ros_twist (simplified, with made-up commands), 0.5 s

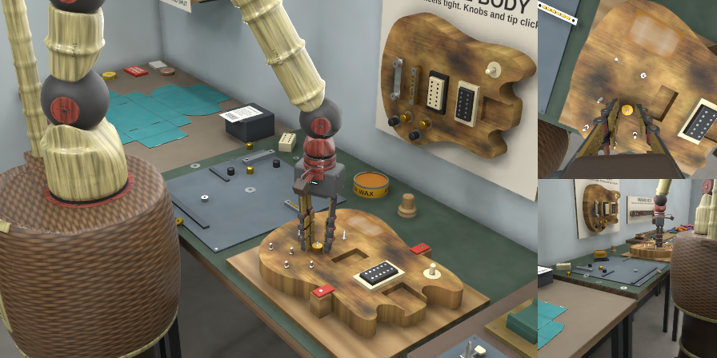R 438 -239 905, -1 0 -100, 59 -81 -1, 31. Base. Camera -166 -1270 1695, 38 79 -47, 90 -44 -2

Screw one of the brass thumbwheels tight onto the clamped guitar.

twist: {linear: {x: 0.000, y: 0.000, z: 0.000}, angular: {x: 0.01, y: 0.00, z: 2.09}}
gripper: {position: 0.031}
cmd_vel: {linear: {x: 0.000, y: 0.000}, angular: {z: 0.000}}
